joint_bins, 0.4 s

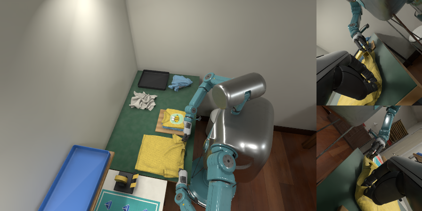R joints 60 43 -97 115 91 -19 -59, 300 1 30, 9 41 -91, -24 89 38, 0, tips 13 48 121, 23 54 126, 3 49 123. L joints -58 75 6 126 -26 19 43, 234 244 28, 28 -32 -91, -23 89 -39, 0, tips 16 -44 123, 21 -56 126, 4 -45 121. Torso joints 298. Base. Camera 164 594 1195, 30 -54 -78, -90 -43 -5

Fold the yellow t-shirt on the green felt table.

127 129 128 128 130 128 125 0 127 121 133 129 134 132 128 131 130 129 127 127 127 128 129 127 0 126 135 133 129 123 131 128 125 129 128 128 128 128
